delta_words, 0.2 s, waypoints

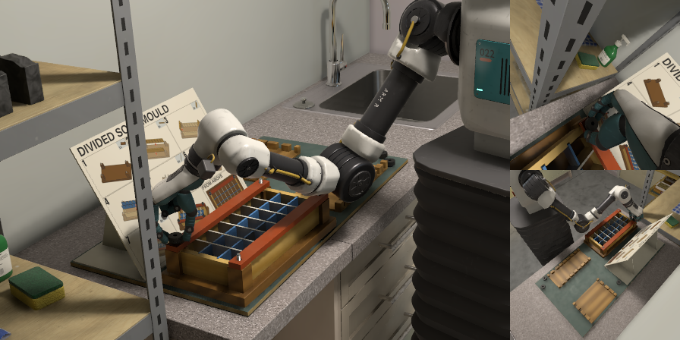R -193 704 1368, 0 100 0, -100 0 6, 25, tips 16 25 125, 24 64 125, 6 65 126, -10 42 56, -22 42 51. Base. Camera 815, -2 39 92, 100 6 0

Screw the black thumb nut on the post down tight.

R away 1 ccw 21 open 9t499497499i500506500m500505500r500499504l500499503 B500500500
